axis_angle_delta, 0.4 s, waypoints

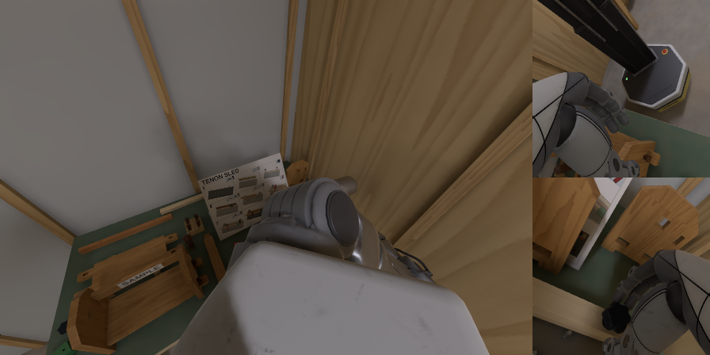R -14 -708 907, -2 0 -100, 58 -82 -2, 44, tips 14 21 134, 26 80 135, 7 81 135, -11 44 71. L 569 76 1139, 31 -10 -95, 94 16 29, 44, tips 14 -21 134, 25 -81 135, 7 -81 136, -11 -44 71. Base. Head -75 42. Camera 74 -82 1596, 20 -72 -67, -96 -26 0

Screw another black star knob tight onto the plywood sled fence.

right position: 0.1 -0.3 0.1; rotation: 0.01 -0.02 1.00 50.1; gripper: 4.4; thumb: 0.0 0.0 0.0; index: 0.0 0.0 0.0; ring: 0.0 0.0 0.0
left position: 0.0 -0.1 0.0; gripper: 4.4; thumb: 0.0 0.0 0.0; index: 0.0 -0.1 0.0; middle: 0.0 0.0 0.0; ring: 0.0 0.0 -0.1
base: 0.0 0.0 0.0
